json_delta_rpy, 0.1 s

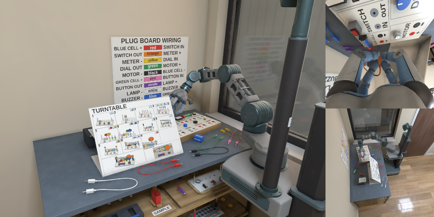R 644 148 127, -4 66 -75, -65 55 53, 17, tips 0 -18 157, 18 0 157, 0 18 157, -18 0 157. Base. Camera -468 866 610, 81 -49 -33, -51 -86 2

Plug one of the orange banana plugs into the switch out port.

{"arm": {"position": {"x": 0.3, "y": -23.3, "z": -5.8}, "rotation": {"roll": 0.0, "pitch": -0.9, "yaw": 0.5}, "grip": 0.01}}
